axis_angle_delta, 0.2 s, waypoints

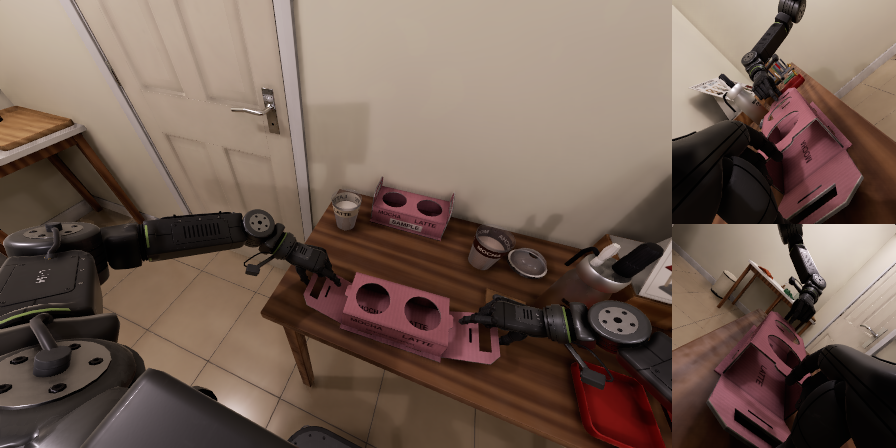R 442 -167 59, 0 34 -94, 2 94 34, 48, tips 13 -2 104, 13 81 104, 5 37 62, -8 34 55, -18 32 51. L 422 186 60, 4 -34 -94, -11 93 -34, 48, tips 12 3 104, 12 -81 104, 5 -36 62, -8 -33 55, -18 -33 50. Base. Head 22 45. Camera 128 31 598, 65 27 -71, 38 -93 0

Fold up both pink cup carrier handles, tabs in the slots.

right position: -0.1 1.8 2.3; rotation: -0.96 -0.27 0.00 0.5; gripper: 4.8; thumb: 0.0 0.1 -0.1; index: 0.0 0.0 0.0; middle: 0.0 0.0 0.0; ring: 0.0 0.0 0.0; little: 0.0 0.0 0.0
left position: 0.1 -1.7 2.3; rotation: 0.88 0.47 0.00 0.5; gripper: 4.8; thumb: 0.0 0.0 0.0; index: 0.0 0.0 0.0; middle: 0.0 0.0 0.0; ring: 0.0 0.0 0.0; little: 0.0 0.0 -0.1
